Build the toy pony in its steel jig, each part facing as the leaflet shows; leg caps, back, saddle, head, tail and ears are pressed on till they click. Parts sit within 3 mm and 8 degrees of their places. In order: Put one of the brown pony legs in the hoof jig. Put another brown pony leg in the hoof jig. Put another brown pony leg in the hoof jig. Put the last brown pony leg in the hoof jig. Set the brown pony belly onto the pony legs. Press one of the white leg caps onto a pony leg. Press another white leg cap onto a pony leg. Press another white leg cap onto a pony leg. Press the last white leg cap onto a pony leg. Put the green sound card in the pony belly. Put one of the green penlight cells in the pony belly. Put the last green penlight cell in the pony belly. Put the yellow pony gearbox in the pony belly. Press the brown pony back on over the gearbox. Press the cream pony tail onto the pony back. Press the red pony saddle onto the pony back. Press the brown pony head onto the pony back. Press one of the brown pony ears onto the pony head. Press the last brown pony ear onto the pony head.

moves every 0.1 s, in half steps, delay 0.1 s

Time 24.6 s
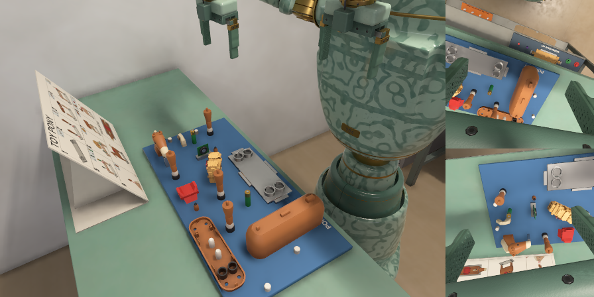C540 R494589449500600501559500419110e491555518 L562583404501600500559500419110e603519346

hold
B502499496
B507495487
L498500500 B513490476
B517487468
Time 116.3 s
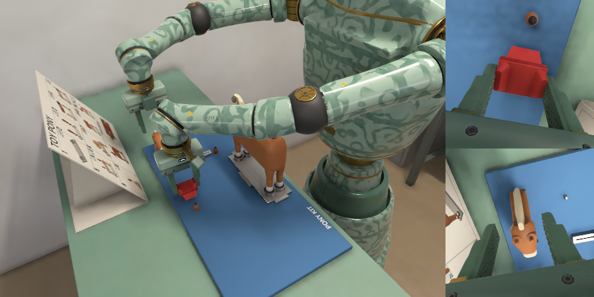C540 R441640439501600501588498548050e476584501 L467653392501600501408501460050e537590377

L509444503500530500500
L513438504500536500500
L521436507500538500500
L525436506500540498500
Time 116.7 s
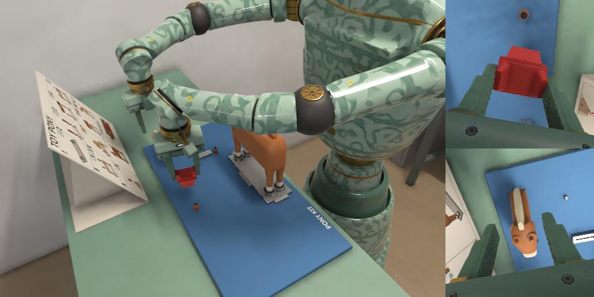C540 R441640439501600501588498548050e476584501 L470641393500600501401500483050e538585369

L530438509500540498500e507470466
L534440513500538498500e509468466
L541444514500538498500
L545448515502540498500
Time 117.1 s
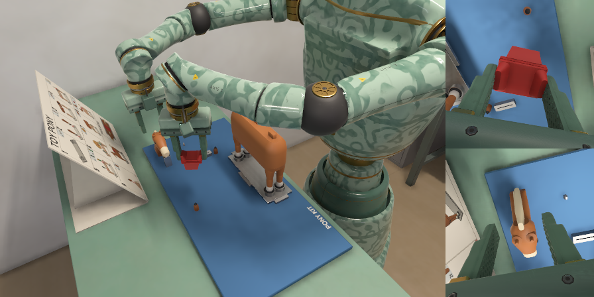C540 R441640439501600501588498548050e476584501 L477628395500600500401500512050e540580362

L547452517502540498500
L550456518502538498500
L552456518500538498500
L554460518500540498500
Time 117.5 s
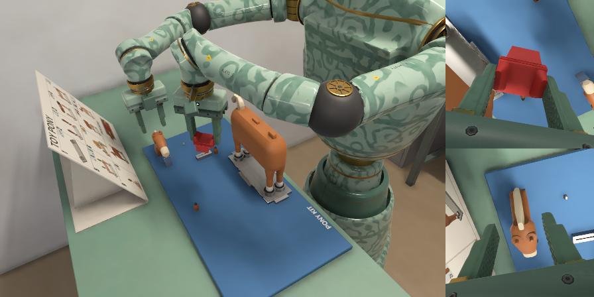C540 R441640439501600501588498548050e476584501 L487619399500600500408500539050e543575355

L556462519500540498500
L558464521502540498500
L560466521502540498500
L560468521500538498500
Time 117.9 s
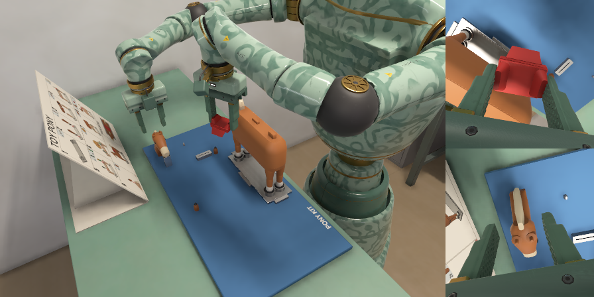C540 R441640439501600501588498548050e476584501 L497612402500600500421500561050e545572352

L560472521500538498500
L560478521500538498500
L556490521502536498500
L550504518502532498500
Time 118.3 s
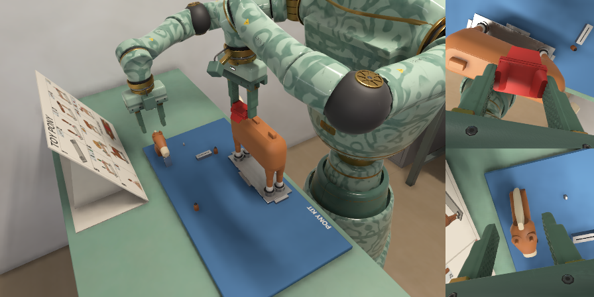C540 R441640439501600501588498548050e476584501 L509607406500600500441500581050e547569348

L532516511500524498500
L515522506500514498500
L505516503
L502506502
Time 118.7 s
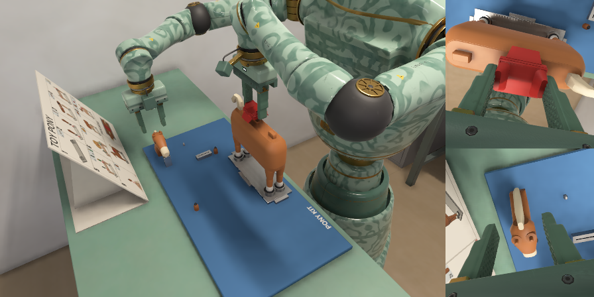C540 R441640439501600501588498548050e476584501 L515611408502600500453501589050e548572347

hold
hold
L502510500500500502500
L502522500499500504500e502528498
L502524500
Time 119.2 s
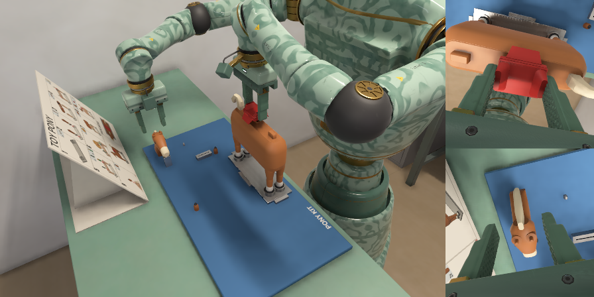C540 R441640439501600501588499548050e476584501 L515612408501600500453501588050e548573347

L502518500
L502516500
L502514502
hold
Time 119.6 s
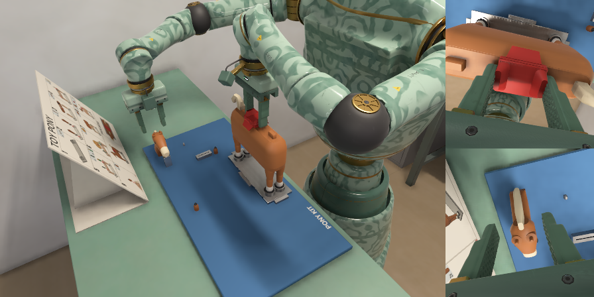C540 R441640439501600501588499548050e477584501 L515617408500600499453500589050e548578347

L500506500
hold
hold
R500514500 L500502500500500500500
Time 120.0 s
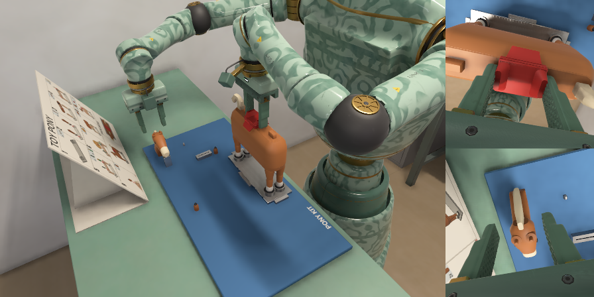C540 R441640439501600501588499548050e477584501 L515617408500600499453501589050e548578347

R500530500 L500500500
R500548502
R500560502500502502500
R500564502 L502500502500500500500
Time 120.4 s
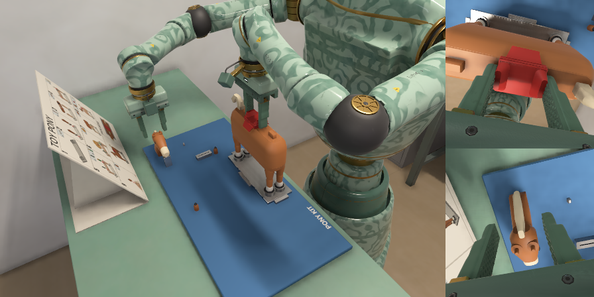C540 R441648439501600501588498548050e477589501 L515617408500600499454501589050e548578347

R500560500e507540493
R502546500
R502532500
R500514502
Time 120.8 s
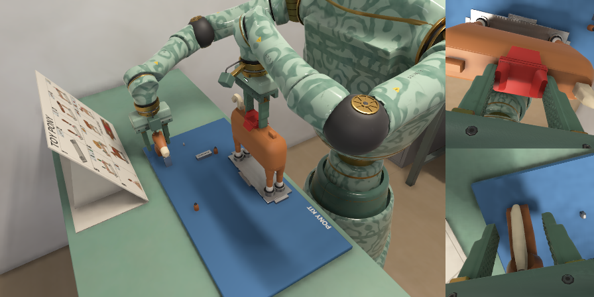C540 R441659439501600502588499548050e478595499 L515617408500600499453501589050e548578347

hold
hold
R500498500500500500460 L500500500500500500514
R500498500500500500460 L500500500500500500506
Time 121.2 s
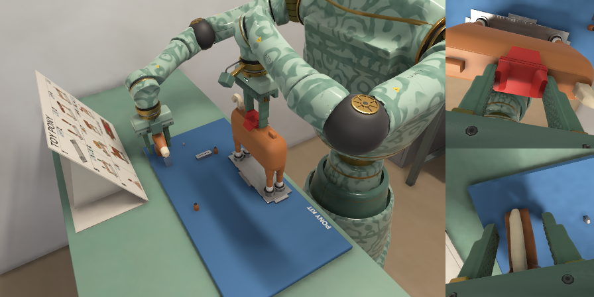C540 R441661439500600501588499548050e479595500 L515617408500600499453501589050e548578347

R502498500500500500460
R502498500500500500490
R500496500500500500490 L502496500
R500480500500500500490 L502482500
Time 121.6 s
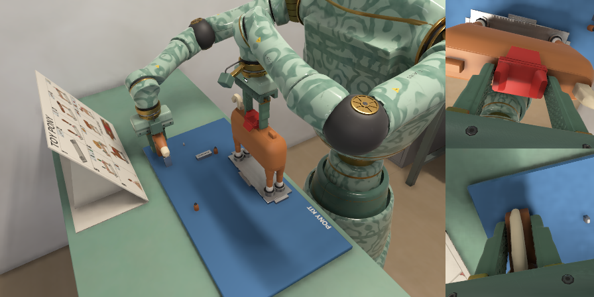C540 R441660439500600502588499548026e479595499 L515617408500600499454501589056e548578347

R502460500 L503466495
R512434496 L508458476
R522416488 L517462453
R539410477 L526470423
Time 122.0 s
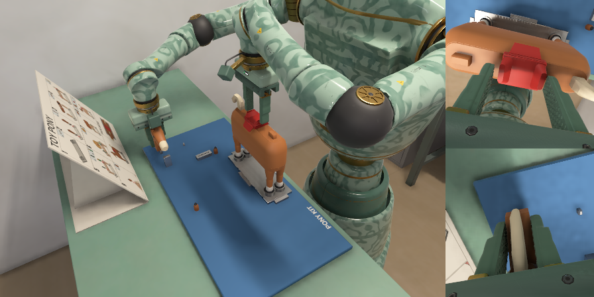C540 R442651439500600501588499548026e477589501 L516610405500600499453501589056e551571343

R556416469 L531478404502500500540e564496431
R569424462 L533484395502500498540e571504429
R576432457 L535488393500500498539e576506435
R582440454 L535492393e581504440
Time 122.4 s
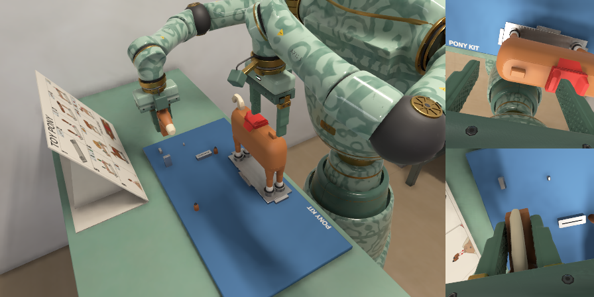C540 R454634432500600501588500547026e476582499 L522606385500600501454500589109e566572328

R586444453 L535494393e588492445
R588450453 L535496393
R589454451 L533496393
R589456449 L532498399
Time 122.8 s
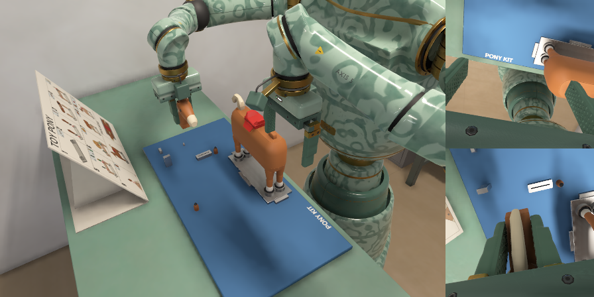C540 R471623422500600501588500547026e476577491 L529605363500600501454499589110e584572318

R589458451 L529498408e573496476
R589460451 L523498431e554492485
R591462451 L515496455
R591464451 L507498479
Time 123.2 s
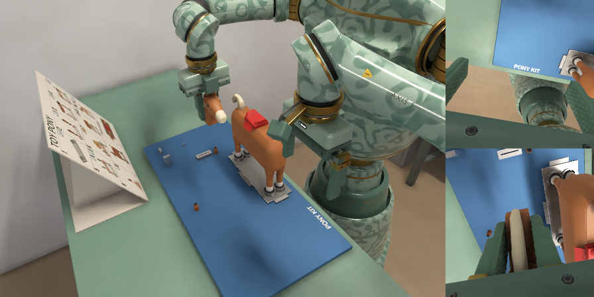C540 R487615413500600501588499547026e477575482 L534604347500600501454499589110e595571315

R591466451 L503500491
R591470451
R591474451
R584486456
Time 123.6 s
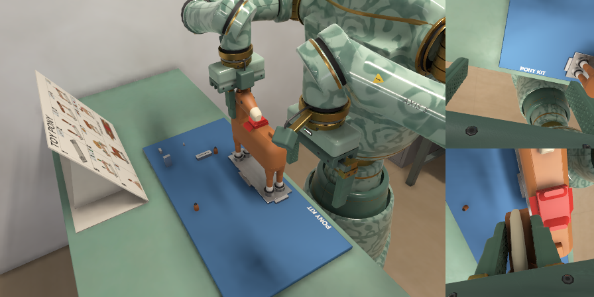C540 R509608401500600501588499547026e484570463 L535604344501600501454500589110e597571314

R571500462
R545514476
R522522488
R508516497
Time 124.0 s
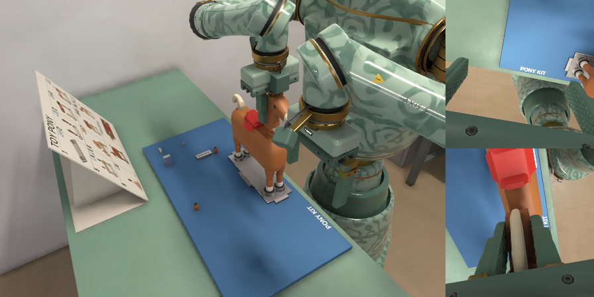C540 R521608394500600501588499547026e488572455 L535604344501600500454500589110e597571314

hold
hold
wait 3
R498500502
hold
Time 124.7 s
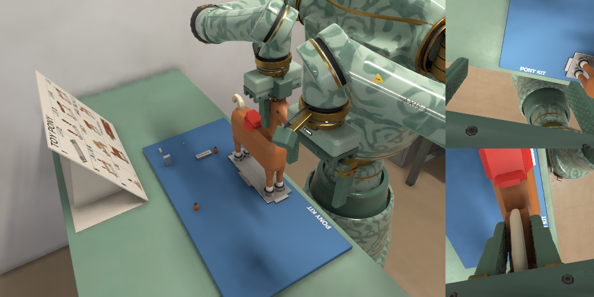C540 R522610393500600501588499547026e488573455 L535604344501600500454500589110e597571314

hold
hold
R502510502
R502520502500502500500
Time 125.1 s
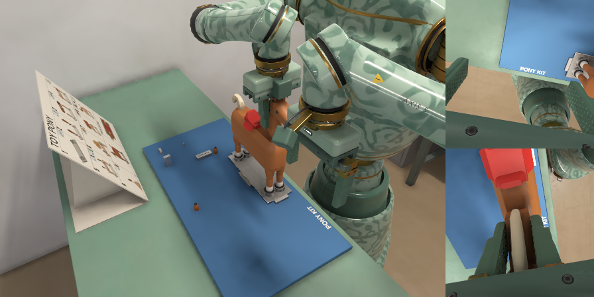C540 R522611394500600501588499547026e488573455 L535604344500600500453500589110e597571314

R500524502
R500522502
R500520502
R500522502500500502500
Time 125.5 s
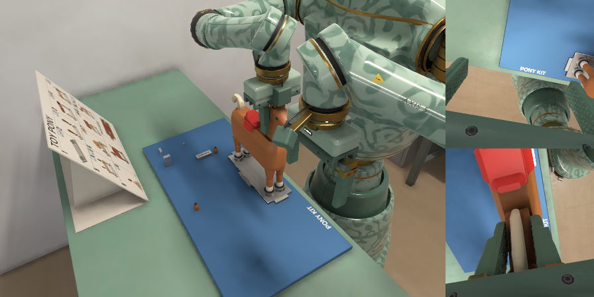C540 R522615394500600500588500547026e488576455 L535604344500600500453500589110e597571314

Re502518498
hold
hold
hold
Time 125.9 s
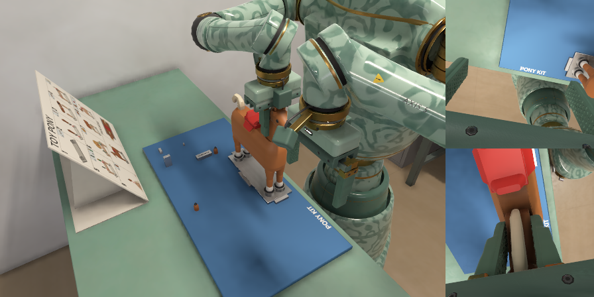C540 R522616394500600500589500547026e488578455 L535604344500600500454500589110e597571314

R500506502
R500502500500500498515
R500502500500500498506
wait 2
R500494502
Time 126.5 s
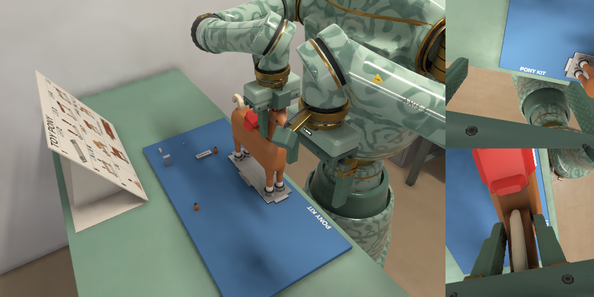C540 R522616394501600500589499547032e488578455 L535604344501600500454500589110e597571314

R500480502
R500460500
R500434500
R496416499
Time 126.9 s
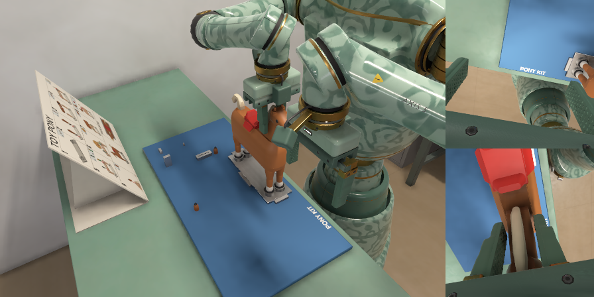C540 R521610394501600500588499547032e488572455 L535604344501600500454500589110e597571314

R483418497
R470434493
R456470489
R443508485500500500497
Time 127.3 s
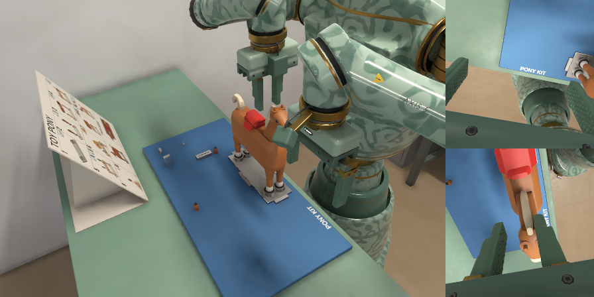C540 R518596393501600500589499547032e489563455 L535604344500600500453500589110e597571314

R434544482
R430566481
R434580482500500502500
R439586484
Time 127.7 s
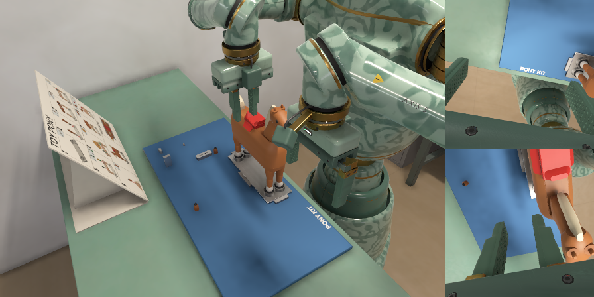C540 R505603389501600501588499547029e487566457 L535604344500600500454500589110e597571314

R441588485
R443588485
R443590485
R443590485
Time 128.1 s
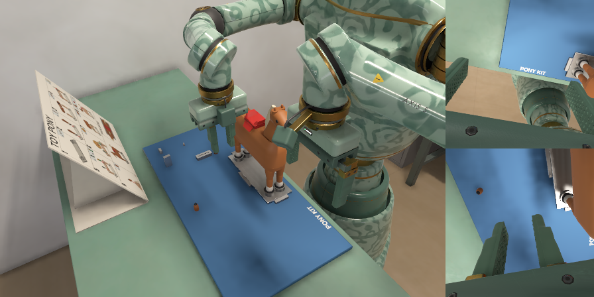C540 R491624386501600501588499547029e487578456 L535604344500600500454500589110e597571314

R445590485498498500500
R447590484
R449586486
R455578487
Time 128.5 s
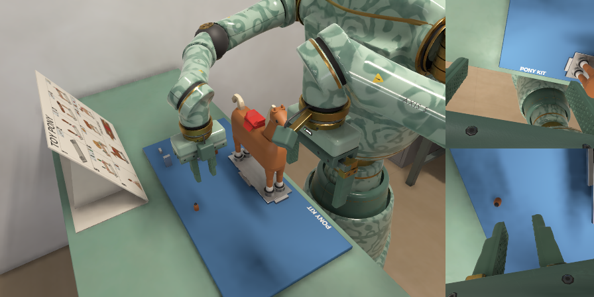C540 R479643383501600501588498548029e491587453 L535604344500600500454500589110e597571314

R470560491
R483542495
R491520497
hold
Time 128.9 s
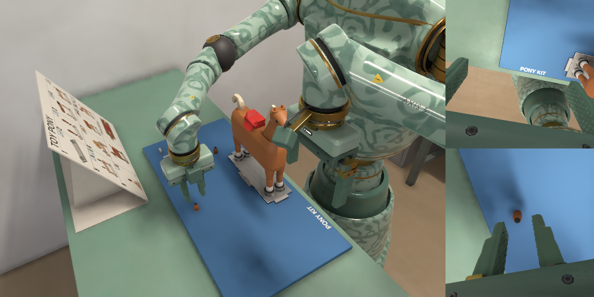C540 R473654381501600501588499548029e494592449 L535604344500600500454500589110e597571314

hold
R502500500
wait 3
R502498500
hold
hold
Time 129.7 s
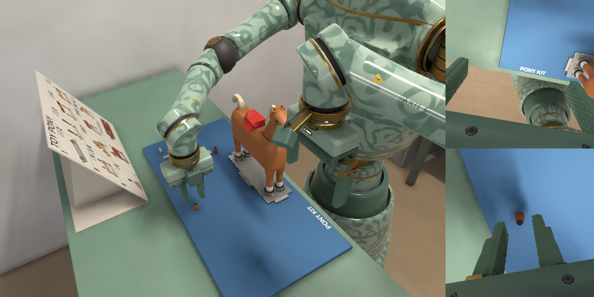C540 R473654381500600501588499548029e494592449 L535604344501600500453500589110e597571314

hold
R500516500
R500534500
R502538500
R500530500
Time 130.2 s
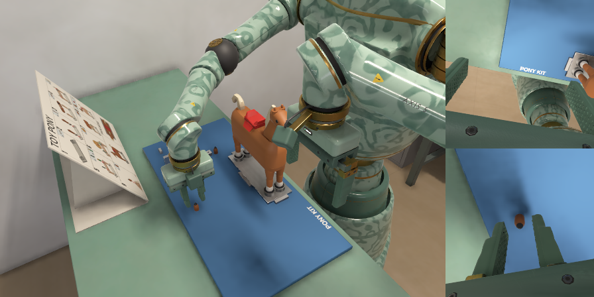C540 R473659381501600501588499548029e496594448 L535604344501600500453500589110e597571314

R500518502
hold
hold
R502498500502500500471
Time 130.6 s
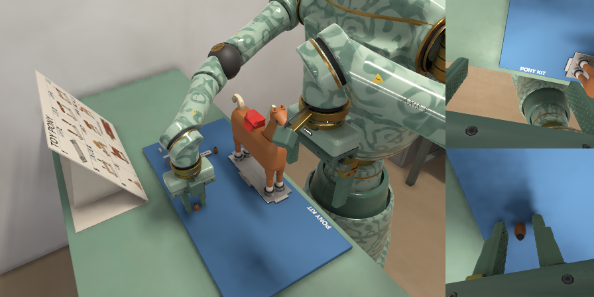C540 R473662381500600501588499548029e496596448 L535604344500600500454500589110e597571314

hold
hold
hold
R500496502
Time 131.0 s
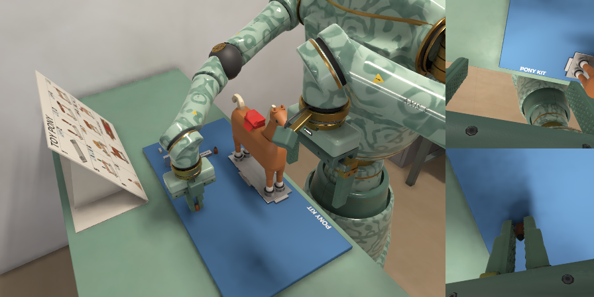C540 R473662381501600502588498548011e497595447 L535604344501600500454500589110e597571314

R500480502
R500460500498496500500
R504434499498488500500
R509416503500480500500e480462511
